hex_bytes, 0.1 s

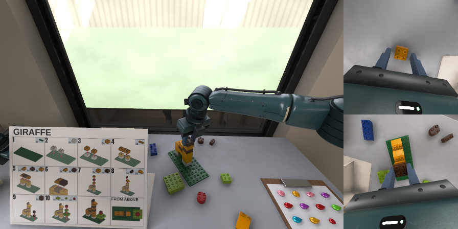R 67 375 419, -9 97 21, 89 -2 46, 31. L -615 488 399, 5 98 20, 97 0 -26, 51. Base. Camera 1254, 0 52 86, 100 0 0

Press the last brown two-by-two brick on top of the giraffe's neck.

800800800800800800FF4800800800800800800883800800800
